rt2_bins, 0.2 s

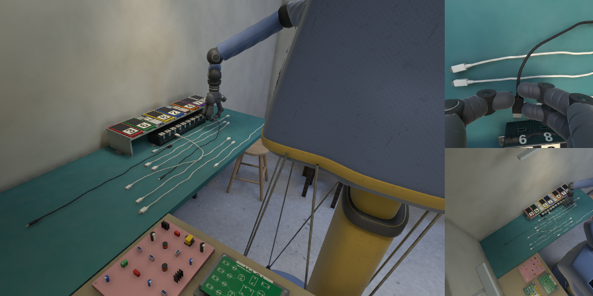R 680 -490 48, -3 3 -100, 21 98 3, 6, tips 0 -17 158, 15 7 160, -15 15 159. Base. Camera -7 686 629, 40 -77 -49, -87 -49 5

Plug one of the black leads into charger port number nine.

0 138 128 119 129 129 145 255 128 128 128 128 128 128 128 128 128 128 128 128
